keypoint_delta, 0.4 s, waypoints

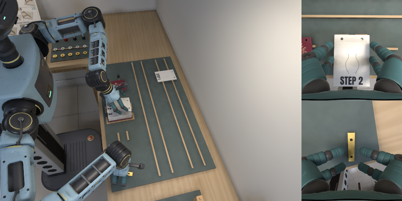R -79 872 235, 0 100 0, -12 0 -99, 25, tips 19 -20 109, 19 21 109, -19 20 109, -19 -20 109. L -107 811 551, 38 92 9, 22 0 -97, 74, tips 19 45 131, 19 -45 131, -19 -48 131, -19 48 131. Base. Camera 1711, 4 82 58, 100 -5 0

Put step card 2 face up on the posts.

R500500500501500504499500496t500500500i500500500m500500499r500499501 L498512499502500498498500506t500500500i500499500m500515500r500484500 B500500500
